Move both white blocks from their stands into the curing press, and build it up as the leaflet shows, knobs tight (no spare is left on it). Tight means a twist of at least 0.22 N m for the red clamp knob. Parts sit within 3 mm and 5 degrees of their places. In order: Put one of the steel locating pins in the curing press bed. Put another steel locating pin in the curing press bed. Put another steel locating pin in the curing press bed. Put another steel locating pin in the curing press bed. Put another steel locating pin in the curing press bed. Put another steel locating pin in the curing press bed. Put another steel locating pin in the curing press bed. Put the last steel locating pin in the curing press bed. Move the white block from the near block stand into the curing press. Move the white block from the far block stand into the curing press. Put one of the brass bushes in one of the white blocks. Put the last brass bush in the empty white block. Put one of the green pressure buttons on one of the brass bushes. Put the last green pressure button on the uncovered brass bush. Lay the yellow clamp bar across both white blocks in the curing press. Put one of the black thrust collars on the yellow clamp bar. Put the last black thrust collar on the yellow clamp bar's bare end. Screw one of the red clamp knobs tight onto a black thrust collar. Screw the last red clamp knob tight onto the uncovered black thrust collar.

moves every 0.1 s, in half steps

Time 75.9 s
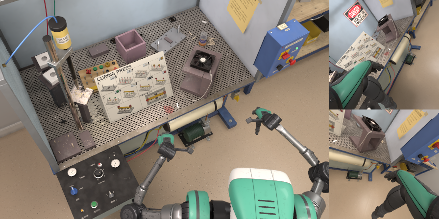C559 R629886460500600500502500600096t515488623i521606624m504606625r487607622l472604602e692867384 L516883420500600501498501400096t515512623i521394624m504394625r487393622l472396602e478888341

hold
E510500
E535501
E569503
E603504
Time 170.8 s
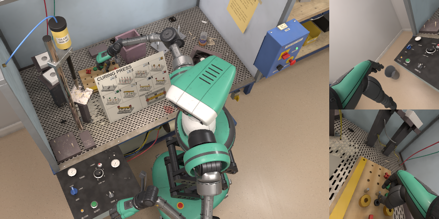C559 R417925571495600499401495485010t515529624i515564626m506544574r490540566l478539559e518843561 L470876342499600500598501518096t515512623i521394624m504394625r487393622l472396602e557880320

hold
R500502500
hold
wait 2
R497508500
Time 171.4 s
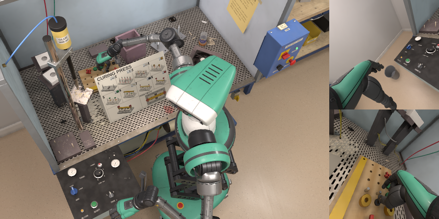C559 R417926571495600499401495485010t515529624i515564626m506544574r490540566l478539559e517843561 L470876342499600500598501518096t515512623i521394624m504394625r487393622l472396602e557880320

R497516500
R497520500
R498518501
R500514500
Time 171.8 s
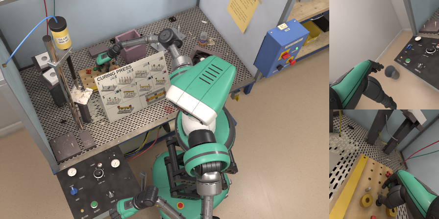C559 R416930571495600499401495485010t515529624i515564626m506544574r490540566l478539559e515844560 L470876342499600500598501518096t515512623i521394624m504394625r487393622l472396602e557880320

R502510499
hold
hold
Rt500503500i500496500
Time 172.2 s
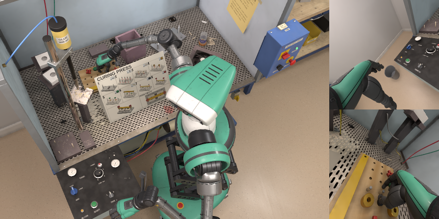C559 R417931571495600499401495485010t515529624i515564626m506544574r490540566l478539559e515844560 L470876342499600500598501518096t515512623i521394624m504394625r487393622l472396602e557880320

Rt500505500i500494500
Ri501494500
Rt500504500i501493500
Rt500504500i501494500
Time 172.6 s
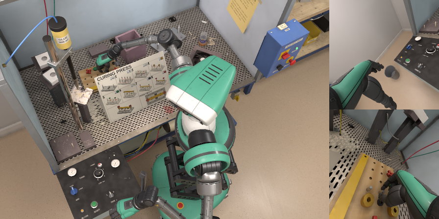C559 R417931571495600499401495485001t515534624i516558626m506543574r490540566l478539559e515844560 L470876342499600500598501518096t515512623i521394624m504394625r487393622l472396602e557880320

Rt500504500i501494500
Rt500504499i501494498
Rt501509497i502489496m500500498r500500497l501500498
Rt501513495i502487494m500500497
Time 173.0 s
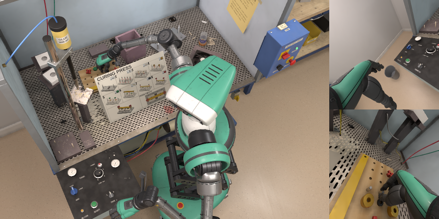C559 R417931570495600499401494485000t515534625i517554626m506543573r490540565l479539559e515844560 L470876342499600500598501518096t515512623i521394624m504394625r487393622l472396602e557880320

R500498500t502515495m500500497r500500497l501500497
R501492502t502513496i501491496m500500497r500500497l501500497
R500482500t502507498i500494498m500500497r500500497
R502472499t502505498i500495498m500500497r500500497l500500498
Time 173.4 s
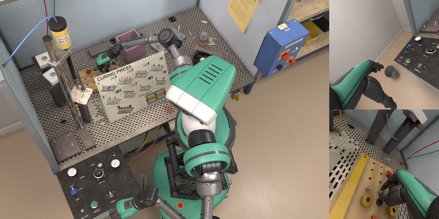C559 R417929571495600499401495485000t514536624i516556626m506544569r490540561l479539555e515844560 L470876342499600500598501518096t515512623i521394624m504394625r487393622l472396602e557880320

R505460496i501494498m500500497l500501498
R512446493r500501498
R532430495500502500500l500501499
R551418500500504500500
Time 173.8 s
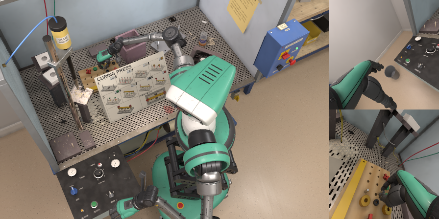C559 R419919570495600499401495485000t515535624i516555626m506544567r490541559l479540553e523842562 L470876342499600500598501518096t515512623i521394624m504394625r487393622l472396602e557880320

R574418512500506500500t501507498i501493497m500501499r500501499e598496513
R589430521500506500500t501508498i501492497m500501498l500501499e606498504
R599448533499508498500t502509498i502491497m500501498r500501498
R604460539499508498500t502511497i502490496m500500498l500501499
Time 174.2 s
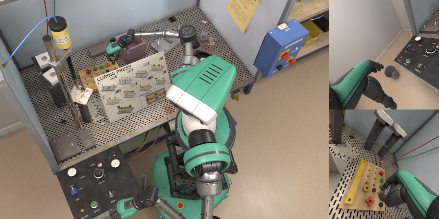C559 R436905574494600500401494490000t515535624i516555626m506545565r490542558l478541552e544841563 L470876342499600500598501518096t515512623i521394624m504394625r487393622l472396602e557879320

R606472545499510498500t502512497i502488496m500500498r499501498l500501499
R607480547499510498500t502512496i501487495
R608488551499508498500l500500499
R607494552497508500500i502487495e579512470
